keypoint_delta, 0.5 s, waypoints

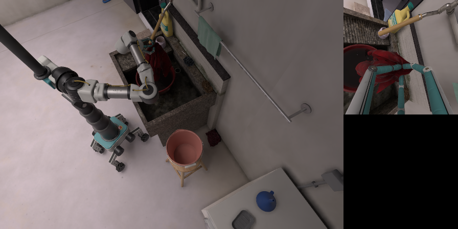R -231 1086 1051, 46 67 59, 89 -38 -27, 7, tips 0 -4 198, 6 6 199, -14 10 197. Base. Camera 2230, -8 90 42, 100 9 0

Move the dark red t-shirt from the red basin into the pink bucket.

R501487499451520516549477485t500536480i452470466m542474475 B500499500
